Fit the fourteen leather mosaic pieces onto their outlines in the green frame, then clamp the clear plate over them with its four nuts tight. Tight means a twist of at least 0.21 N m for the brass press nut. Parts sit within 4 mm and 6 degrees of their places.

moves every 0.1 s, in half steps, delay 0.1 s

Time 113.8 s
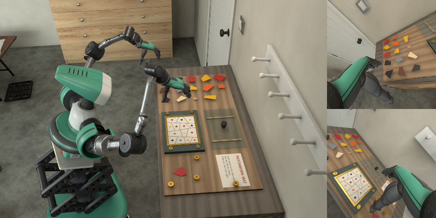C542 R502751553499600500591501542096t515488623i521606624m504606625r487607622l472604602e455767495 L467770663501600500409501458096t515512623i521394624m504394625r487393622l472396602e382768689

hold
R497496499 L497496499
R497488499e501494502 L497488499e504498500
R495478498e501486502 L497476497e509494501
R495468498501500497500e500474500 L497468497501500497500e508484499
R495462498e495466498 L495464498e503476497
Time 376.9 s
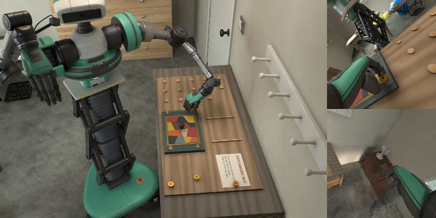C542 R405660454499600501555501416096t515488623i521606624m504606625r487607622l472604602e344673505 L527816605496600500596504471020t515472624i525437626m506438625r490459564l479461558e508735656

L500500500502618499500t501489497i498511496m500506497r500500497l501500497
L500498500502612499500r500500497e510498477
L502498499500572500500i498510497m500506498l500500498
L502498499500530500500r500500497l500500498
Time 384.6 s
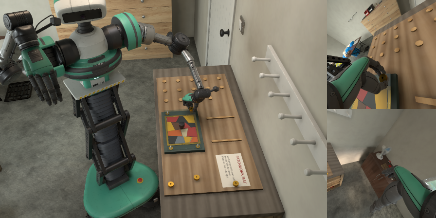C542 R405660454499600501555501416096t515488623i521606624m504606625r487607622l472604602e344673505 L527816606498600503555504417021t516472624i524437625m506436626r490460558l478460553e510737651

L500500500500438500500t500501500i500498500
L500500500500402500500t500501500i500498500m500498500
L501500502500382500500t500502500i499498500m500498500
L501500502500378500500
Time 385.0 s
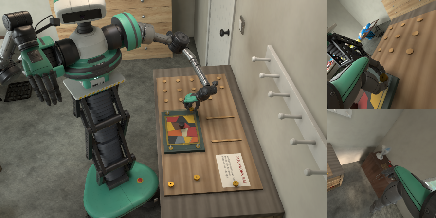C542 R405660454499600501555501416096t515488623i521606624m504606625r487607622l472604602e344673505 L527816605496600501592504460025t516474625i524435625m506434626r490460559l478460553e509735654

L501498502500376500500
L501498502500384500500i500499500m500499500r500500502l500500502
L501496502499424498500t499500500m500499499r500500503
L500498500i500499500r500500503
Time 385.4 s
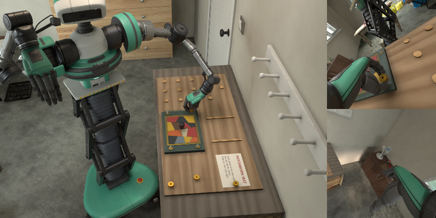C542 R405660455499600501555501416096t515488623i521606624m504606625r487607622l472604602e344673505 L527816606496600499593504536027t516475625i523433625m506432625r490460561l478460555e508725665

Lr500499503l500500502
L499500498498500501500i500499500r500499503
L500500500r500500502l500500502
Lr500500502l500500502
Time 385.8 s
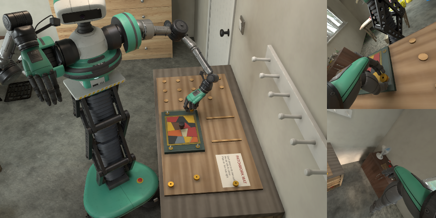C542 R405660454499600501555501416096t515488623i521606624m504606625r487607622l472604602e344673505 L527816605496600498593504536028t516475625i523432625m506432625r491460564l478460557e508724665

Lt499496500i500502500m500502500l501501503
L498500501500502500500t499494500i500504500m500504500l501501502
L500500500500506500500i500504500m500504500
L500500500500516500500t500500499i500504500m500505500
